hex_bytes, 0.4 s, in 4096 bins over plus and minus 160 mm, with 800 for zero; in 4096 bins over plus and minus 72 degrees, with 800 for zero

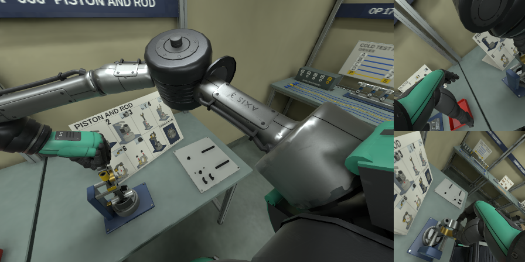R -255 325 243, 2 100 1, 85 -2 52, 7, tips 15 31 124, 16 61 126, 7 44 63, -10 43 56, -22 42 51. L -436 271 91, 0 100 0, 54 0 -84, 96, tips 15 12 123, 21 -106 124, 4 -106 125, -13 -107 122, -28 -104 102. Base. Camera 583, 1 65 76, 100 -2 0

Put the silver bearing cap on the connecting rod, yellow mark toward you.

7F87F38F5800800800FFF800800800800800800800800800800800800800800800800800800800800800000800800800800800800800800800800800800800800800800800800
